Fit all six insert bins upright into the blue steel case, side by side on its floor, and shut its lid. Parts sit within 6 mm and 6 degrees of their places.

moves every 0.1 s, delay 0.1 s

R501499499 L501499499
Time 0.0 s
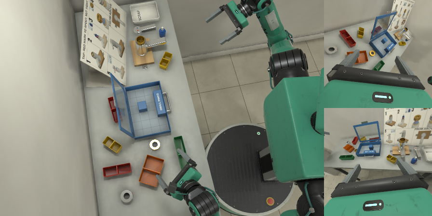C570 R558758424422548461458505591110e649810443 L509763291453557567562468572110e566798198

B501497494
B502490480
B504481462
B505475449
B506473445
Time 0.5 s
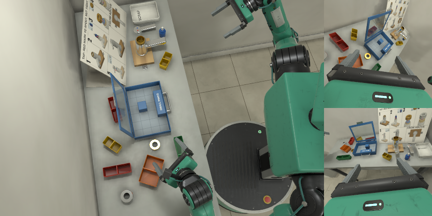C570 R565758434419549468466505594110e656810446 L506763306458557571567468566110e558798207

B505475449
L502499498 B504481461
B502490480
hold
hold
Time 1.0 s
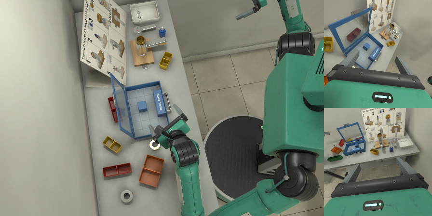C570 R580758454415548478478506597110e673810453 L504763336468558575576468557110e540798232

hold
hold
R501500501 L494506493500500500460
L485514481499501501460
L476522470497505502460
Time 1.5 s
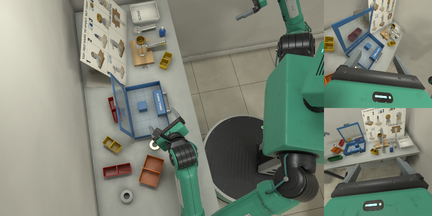C570 R579758454415548478478506597110e673810453 L502765333468558575576468557087e541798231

L471527464495508503460
L466532460494511504461
L464534458493513506500
L463535456492514507500e510496485
L463534457492514508500
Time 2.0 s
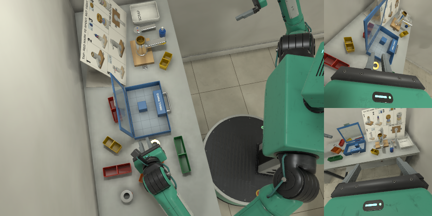C570 R579758453415548478478505597110e673810453 L484781313477563574587480544021e550797217

L463535457492514508500
L463535457493514508500
L466532459494512508500
L468529463495510507500
L476521472497506504500
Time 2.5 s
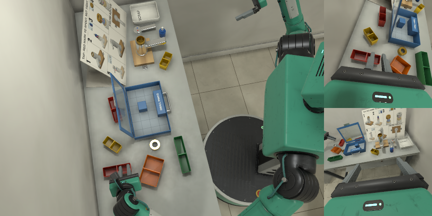C570 R579758453415549478478505597110e673810453 L464800291486569571597497523021e550795214

L484515481498503502500
L492507490
L496502496
L499500499
hold
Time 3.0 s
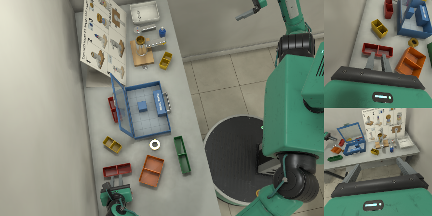C570 R579758453415549478478505597110e673810453 L457806284487571570598500518021e548793215

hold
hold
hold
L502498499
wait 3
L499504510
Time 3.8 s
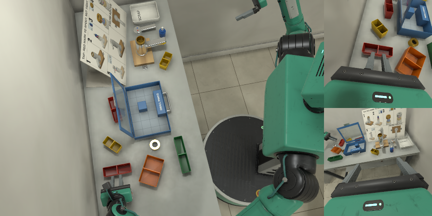C570 R579758453415549478478505597110e673810453 L457806284487571570598500519021e548793214

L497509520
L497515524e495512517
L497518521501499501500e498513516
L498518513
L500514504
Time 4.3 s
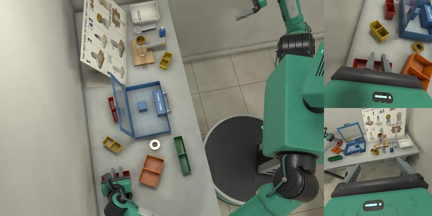C570 R579758454415549478478505597110e673810454 L456813293486570570598500519021e547797220

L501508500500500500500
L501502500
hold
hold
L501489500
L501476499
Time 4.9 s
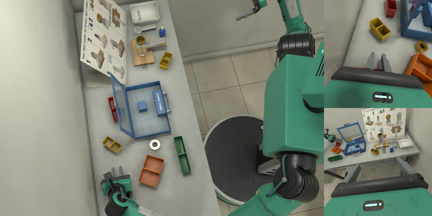C570 R579758453415549478478505597110e673810453 L456816294486570570598500519021e547799221

L500462499499497500500
L500453500499493500500
L499444501497486499500
L498439502496479498500e487480497
L498436505495474498500e483478502
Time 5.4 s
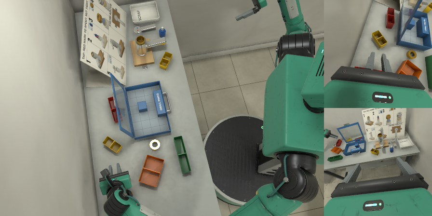C570 R579758453415549478478505597110e673810453 L455796294479572566595500530021e543791218

L499437508495471497500e478475507
L499443512496470497500e474473514
L500451516497471497500e472474521
L501462520497475497500e473478527
L503474524497478497500
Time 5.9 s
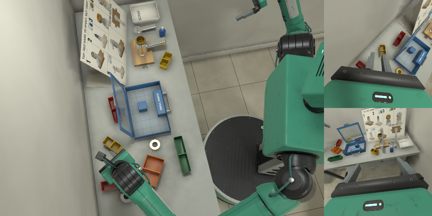C570 R579758453415549479478505597110e673810453 L454765299454578543568500573021e532778224

L504487530498478496500
L505495537499477496500e478482534
L506498547499473495500e476468534
L508499554498470494500e474454539
L509500558499470494500e476449546
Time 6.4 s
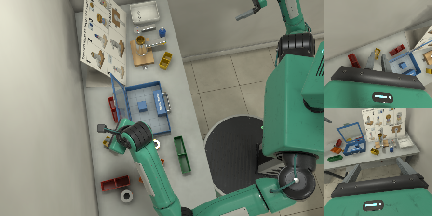C570 R579758453415549479478505597110e673810453 L456758318447583517530500595021e519767242

L510500559500471495500e480447554
L510500555500475496500e487451552
Re500499499 L509499549501481496500e493457549
L507499537501489498500e498468535
L505499526501496499500e500477523
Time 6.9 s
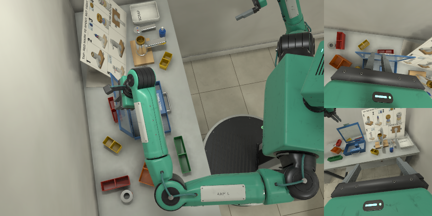C570 R579758454415549478478505597110e673810453 L461758348453588491483501598021e511740268

L503499514e500485513
L501499505501500500500e501489503
L501500500e500496502
hold
hold
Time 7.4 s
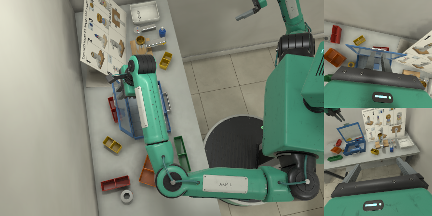C570 R579758453415549478478505597110e673810453 L462758356454588490479500598021e511732274

hold
hold
hold
L501498498
L501498497
hold
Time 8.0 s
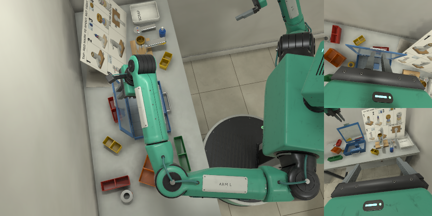C570 R579758454415548478478505597110e673810453 L462758356454588490479500598021e511732274

hold
hold
L500503499500500500540
L498508499500500500540
L497511498500500500540
L496512498500500500519
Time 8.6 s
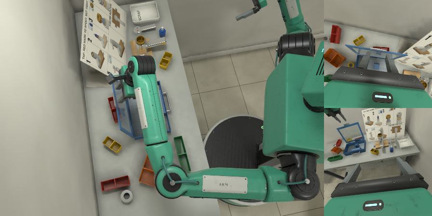C570 R579758454415548478478505597110e673810453 L462760355454588490479500598057e511733274

L494515497
L493517497
L493515497
L495511498
L498506498
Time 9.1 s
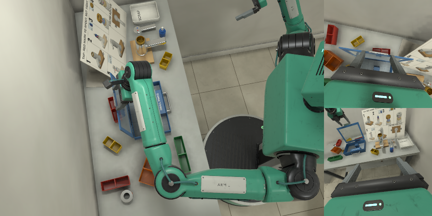C570 R579758454415549478478505597110e673810453 L458768355454588490479500598076e511737273

hold
hold
L501499499
R501499499500500500460 L501499499500500500477
R501499499500500500460
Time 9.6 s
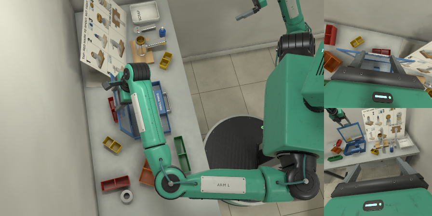C570 R579758454415548478478505597109e673810453 L457770355454588490479500598072e511738273

R501499499500500500460 L502499499
R501499498500500500460 L504498500500500501500
R499499498500500500461 L507498500
R490503497 L513497502500500502492
R478507496 L520497503499500503500
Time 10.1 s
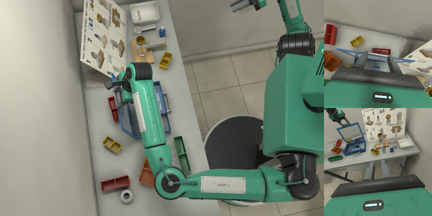C570 R578758453415549478478506597021e673809453 L459770355453587489479500598060e511738273

R465511495501500500500 L529499505499500505500
R454514493501500499500 L536501507498501506500
R448515486501499498500 L542506509498501507500e501486503
R445516479501499498500e476480533 L546512510498500508500e501474507
R448516472501500498500 L546519510497500508500e502474514
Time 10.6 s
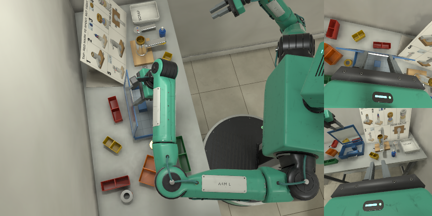C570 R556766449417551477477505597021e666806462 L477770359441580488479500598060e511736273

R452516464501499498500 L545524509498500508500e503474520
R456518457501499498500 L543531509497501508500e504480527
R460517454502499498500e455472529 L538535507497500508500e505484533
R465517454502499497500e450478522 L531537505497500508500e504495534
R469517456501499497500e446491510 L525536504498500508500e505498534
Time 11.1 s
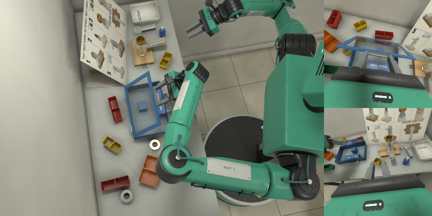C570 R531775430420555477476505597021e649791479 L499785364429568485479500598060e513724284

R466517460500498497500e441510496 L519534502498500507500e506501533
R460518463501498497500e435525482 L515532502498500506500e505509528
R454519463501498496500e433530472 L511526501498500504500
R452518464501498496500 L506517499499500502500
R451518465501498496500 L504509499499500501500
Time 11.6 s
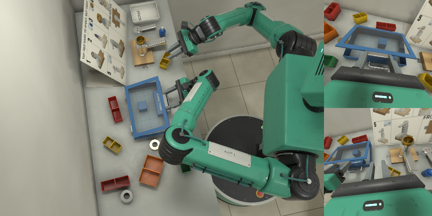C570 R509785410425561476473505596021e617797476 L507802366421559483479500598060e516726300

R451519466502498497500
R449519465502499497500
R450519466501499497500
R449518466501499497500
R449518466501498497500
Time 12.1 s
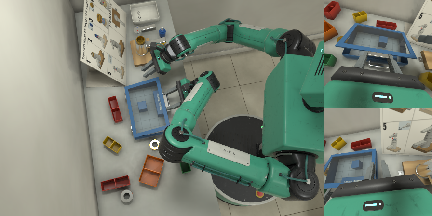C570 R482796394430567475470505595021e588805458 L508803366420558483479500598060e516728301

R452517468501499498500
R456516470501499499500
R464513475
R473509481500500500500
R483504488
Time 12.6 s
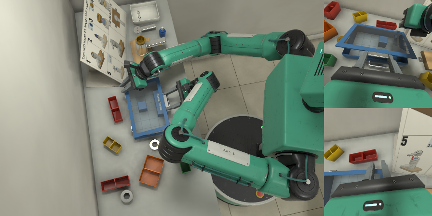C570 R458805379433569475469504595021e569804440 L508803366420558483479500598060e516728302

R492501493
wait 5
R501498498
hold
hold
hold
